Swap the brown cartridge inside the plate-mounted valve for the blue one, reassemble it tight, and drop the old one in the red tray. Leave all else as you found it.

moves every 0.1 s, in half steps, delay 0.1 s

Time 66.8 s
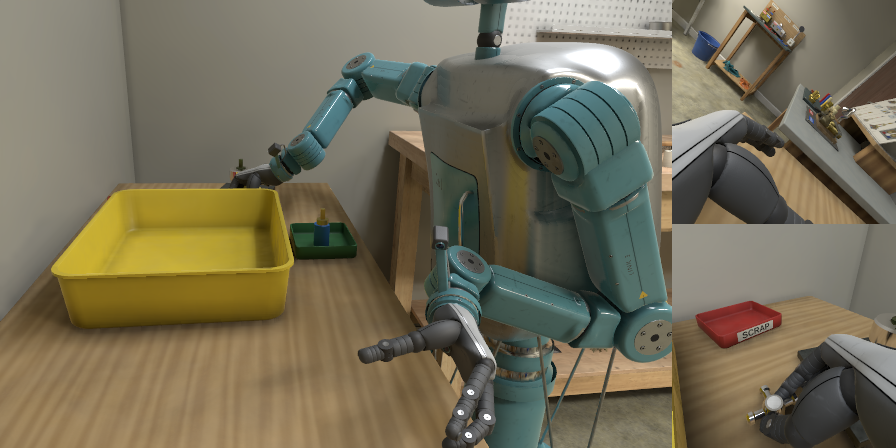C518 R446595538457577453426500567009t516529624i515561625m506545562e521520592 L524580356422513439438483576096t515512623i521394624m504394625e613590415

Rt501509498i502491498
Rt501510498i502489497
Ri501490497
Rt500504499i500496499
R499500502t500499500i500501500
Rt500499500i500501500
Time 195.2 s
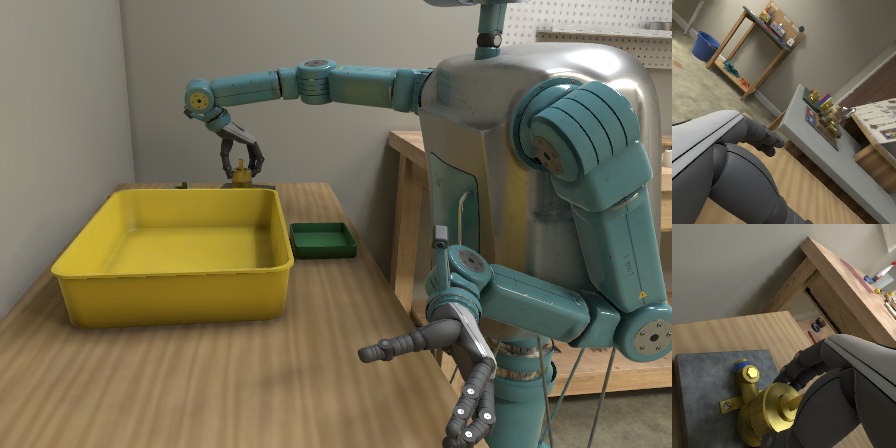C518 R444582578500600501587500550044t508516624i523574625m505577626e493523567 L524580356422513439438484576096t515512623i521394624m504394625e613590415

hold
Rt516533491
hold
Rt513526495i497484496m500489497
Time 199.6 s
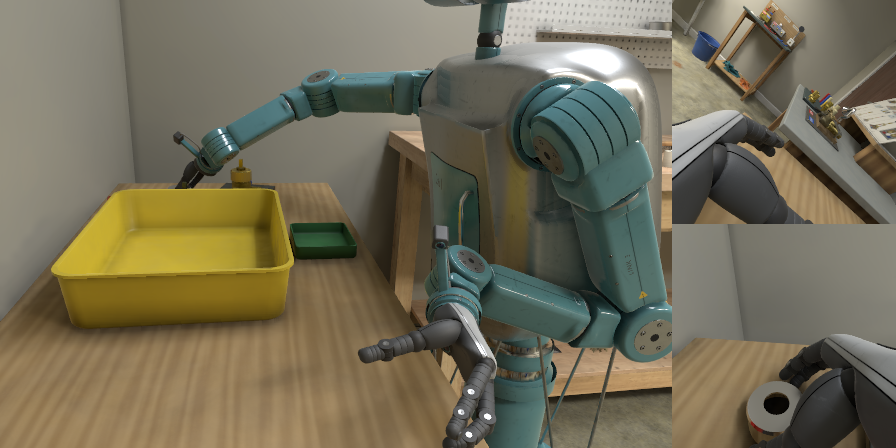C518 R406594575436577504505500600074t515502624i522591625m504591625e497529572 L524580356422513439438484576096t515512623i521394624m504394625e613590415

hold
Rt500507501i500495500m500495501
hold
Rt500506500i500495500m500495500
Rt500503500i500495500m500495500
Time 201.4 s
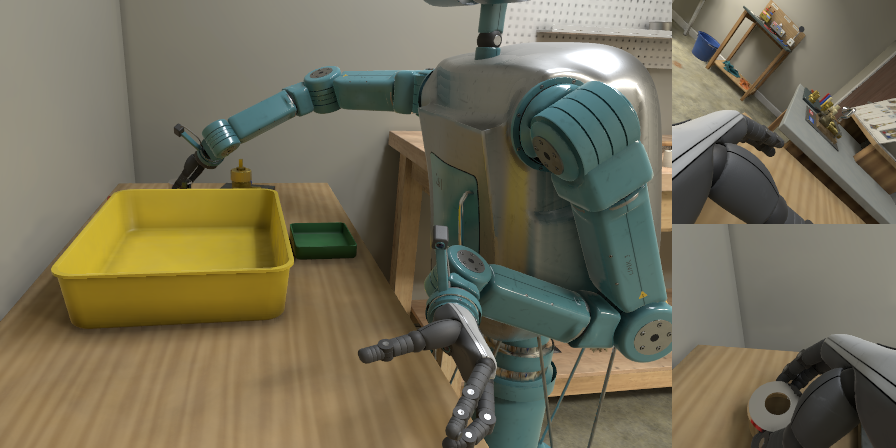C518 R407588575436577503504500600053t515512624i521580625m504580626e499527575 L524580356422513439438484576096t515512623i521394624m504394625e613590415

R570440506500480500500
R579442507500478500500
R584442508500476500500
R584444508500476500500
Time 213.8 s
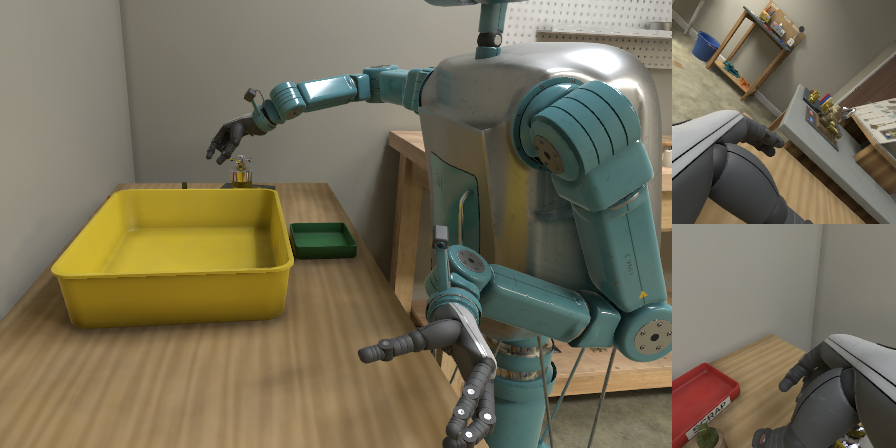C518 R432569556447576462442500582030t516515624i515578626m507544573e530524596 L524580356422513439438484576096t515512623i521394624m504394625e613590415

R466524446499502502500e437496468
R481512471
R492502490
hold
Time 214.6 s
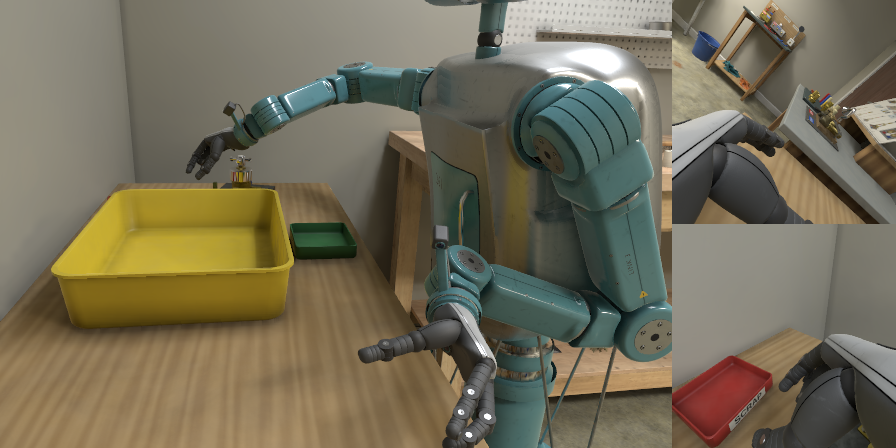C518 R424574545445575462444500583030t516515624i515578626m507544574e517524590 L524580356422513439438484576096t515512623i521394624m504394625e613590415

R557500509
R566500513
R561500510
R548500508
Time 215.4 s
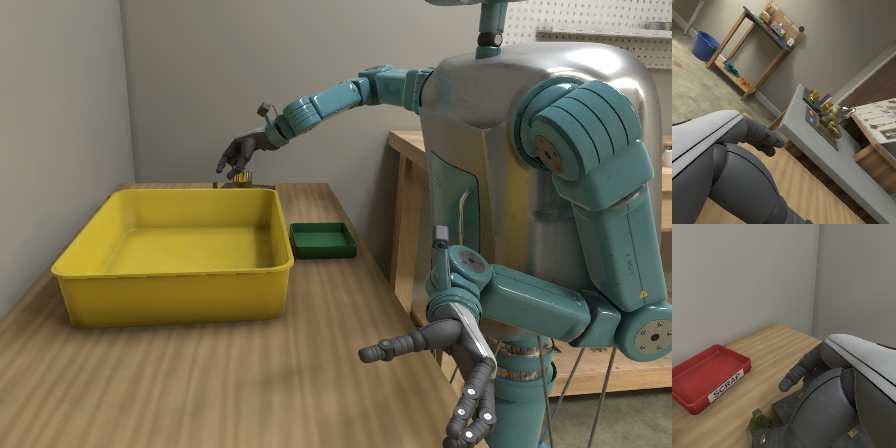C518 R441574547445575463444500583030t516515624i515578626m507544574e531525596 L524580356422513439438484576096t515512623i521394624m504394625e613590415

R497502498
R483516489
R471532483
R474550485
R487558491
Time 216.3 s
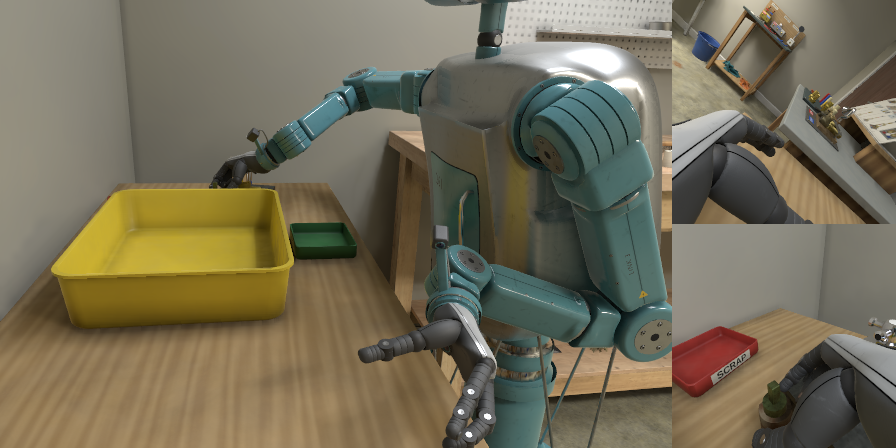C518 R436588544445575462444500583030t516515624i515578626m507544574e522528592 L524580356422513439438484576096t515512623i521394624m504394625e613590415

R500500500
hold
Rt500503500i500497499
Rt500505500i500494499
Rt500505500i500495500
Rt500504500i500496500
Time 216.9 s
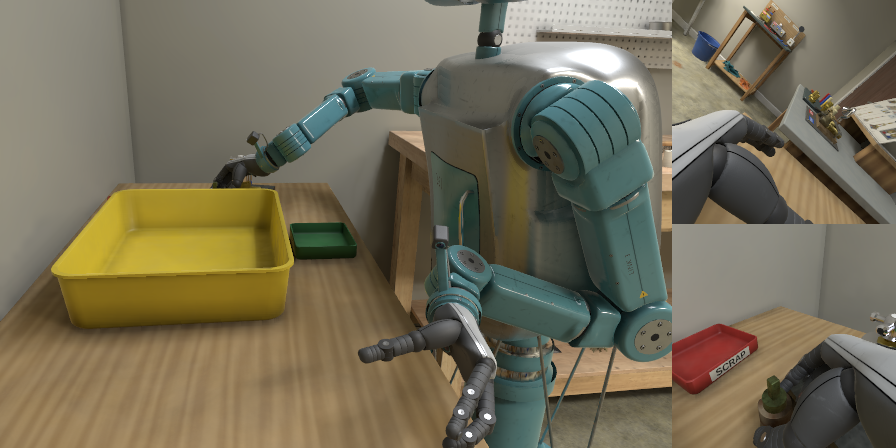C518 R436589544445575463444500583025t516518624i515574625m507544574e521528592 L524580356422513439438484576096t515512623i521394624m504394625e613590415

Rt500504500i500496500
Ri500496500
Rt499504500i499496500
Rt499504500i499496500
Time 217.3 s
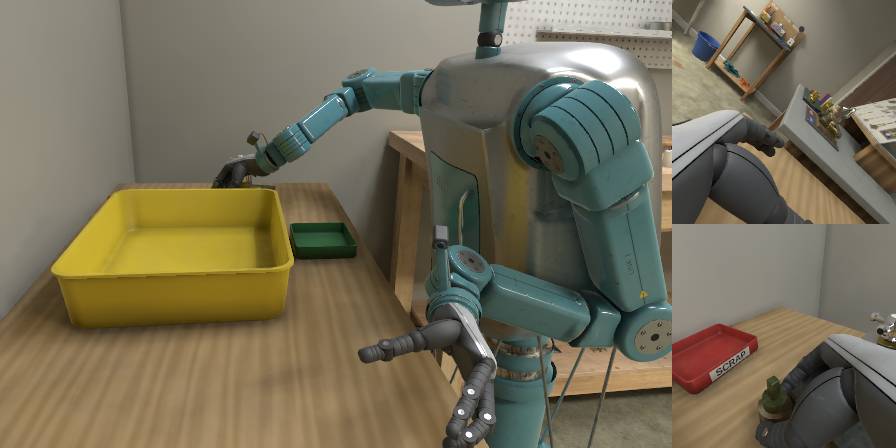C518 R436589544445575463444500583019t516522624i515570625m507544574e521528592 L524580356422513439438484576096t515512623i521394624m504394625e613590415

Rt500503500i500497500
Rt501509498i502491498m500500498
Rt502516496i503484495m500500497
Rt501517496i502483495m500500497
R500496500t501519495i502482495m500500497
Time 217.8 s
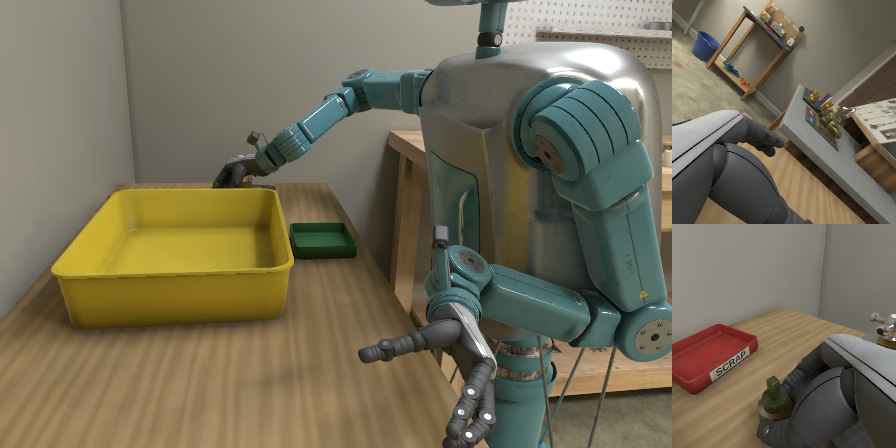C518 R436589544445575463444500583016t515524624i516568625m507544572e521528592 L524580356422513439438484576096t515512623i521394624m504394625e613590415

R498480499m500500497e500490500
R491462499m500500497e500486500
R466458497m500500497e486488493
R441468494500498500500e468488483
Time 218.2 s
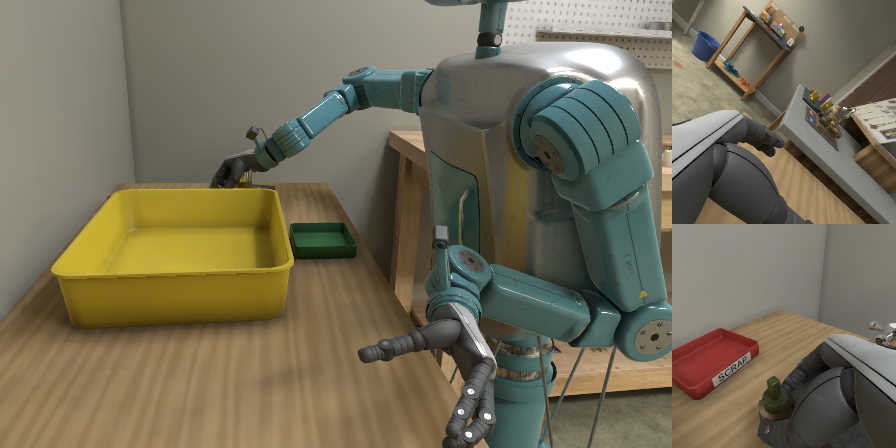C518 R435585544445575463444500583016t515525624i515568625m507544568e521527592 L524580356422513439438484576096t515512623i521394624m504394625e613590415

R416478489t502518495m500500497
R403484490
R397490489
R397494489501498503500m500501498
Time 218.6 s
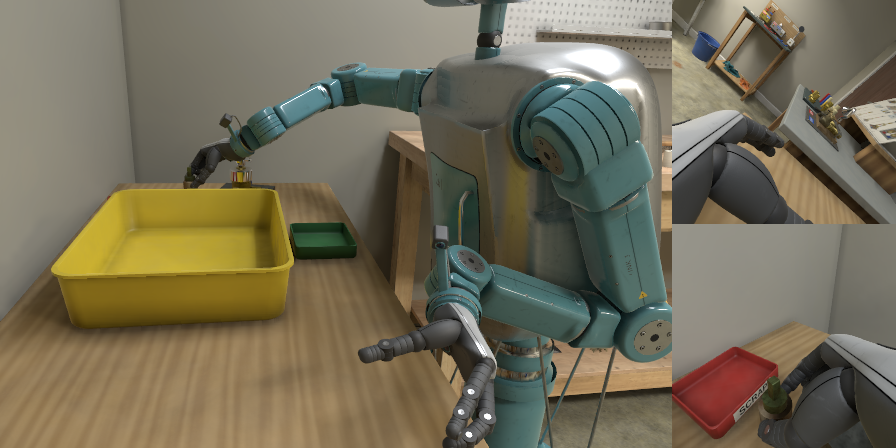C518 R419580542446575462443500582016t515525624i515568625m507544565e512525587 L524580356422513439438484576096t515512623i521394624m504394625e613590415

R397502489e435498439
R403512490
R426528492
R456542494
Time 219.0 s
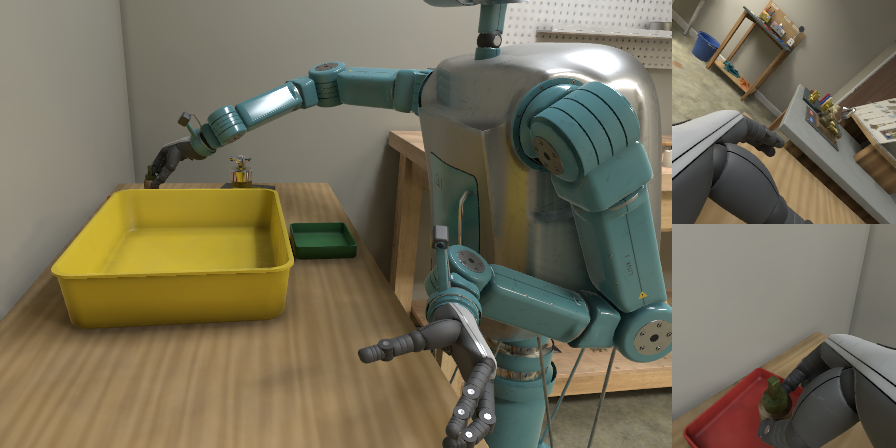C518 R396581540445574461442500581016t515525624i515568625m507545563e496526571 L524580356422513439438484576096t515512623i521394624m504394625e613590415

R481540499500500500500
R494530501
R500516500
hold
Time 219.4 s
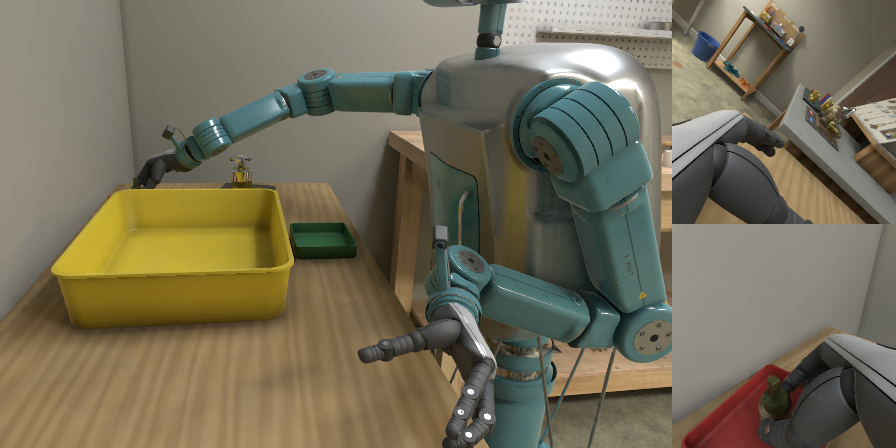C518 R392588540446574461442500581016t515525624i515568625m507545563e494529568 L524580356422513439438483576096t515512623i521394624m504394625e613590415

hold
R500502500t501509498i501490498
R500500500t499500500i500499500
Rt500499500i500501500
R500494500t500499500i500502500
R500476500t500498500i500502500
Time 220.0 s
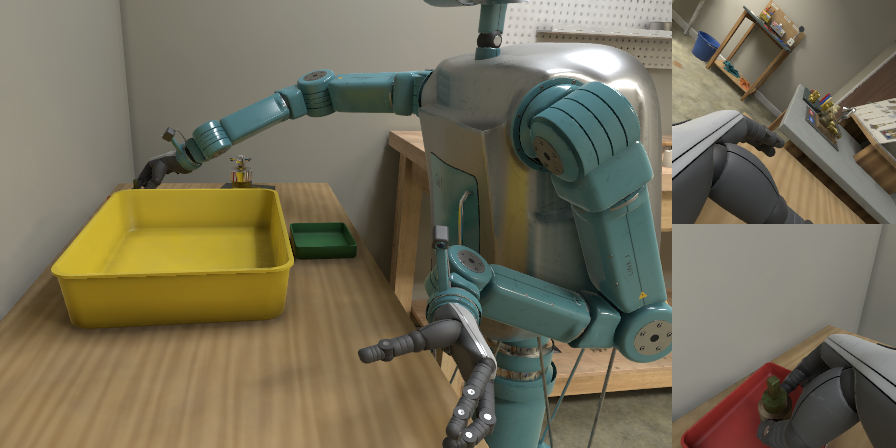C518 R392588539445574461442500581019t515523624i515569626m507545563e494529568 L524580356422513439438484576096t515512623i521394624m504394625e613590415

R500454500t500497500i500502500
R502438501t500492500i500508500m500499504e507466512
R506434506t500487500i500513500m500498507e510464514
R517434511t500483500i500517500m500498507e519470525
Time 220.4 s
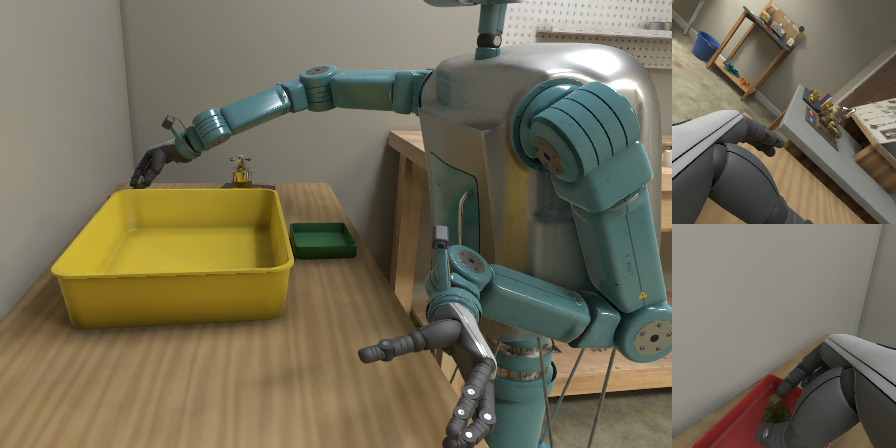C518 R392580540445574461442500581024t515520624i515573626m507544564e495525570 L524580356422513439438484576096t515512623i521394624m504394625e613590415

R530436520t500488500m499500506e530470534
R540438529m499501505
R549438535
R547450534
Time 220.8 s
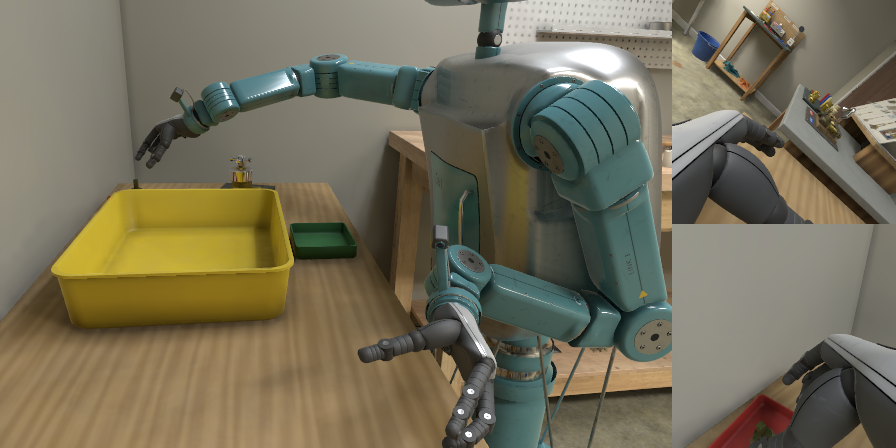C518 R398566544445574461442500582047t515504624i515589626m506543572e501519577 L524580356422513439438483576096t515512623i521394624m504394625e613590415

R535460526
R520478513
R507492504
hold
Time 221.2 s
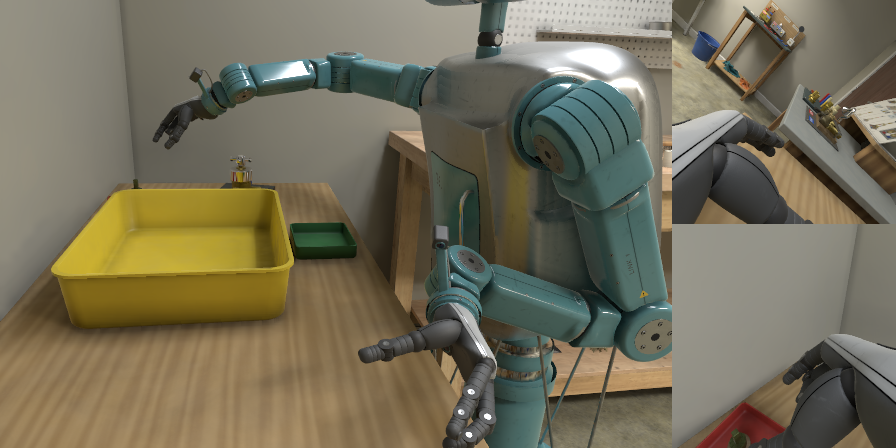C518 R405558549445574461442500581048t515504624i515590626m506544574e509517584 L524580356422513439438484576096t515512623i521394624m504394625e613590415

hold
R500500500
hold
hold
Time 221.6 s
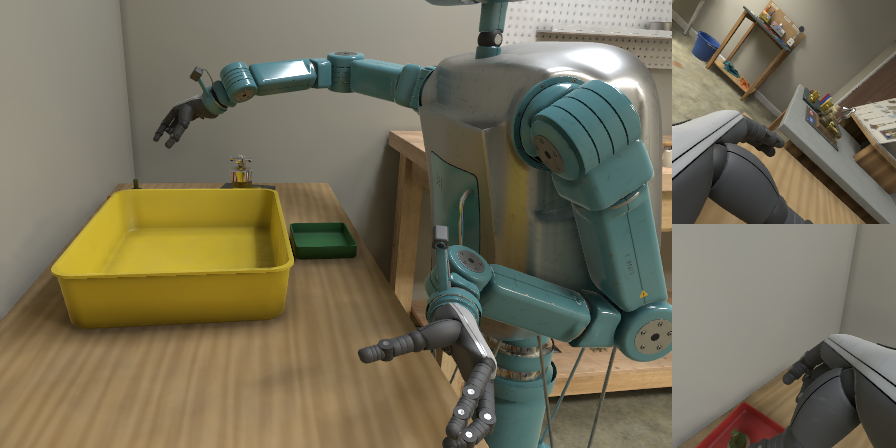C518 R405557549445574461442500581048t515503624i515590626m506544574e509517584 L524580356422513439438484576096t515512623i521394624m504394625e613590415

hold
hold
hold
hold
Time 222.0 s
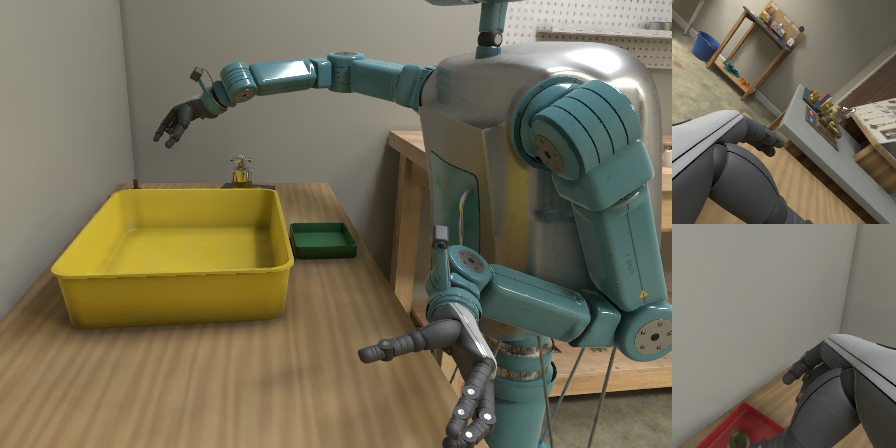C518 R405557549445574461442500581048t515503624i515590626m506544574e509517584 L524580356422513439438484576096t515512623i521394624m504394625e613590415

done
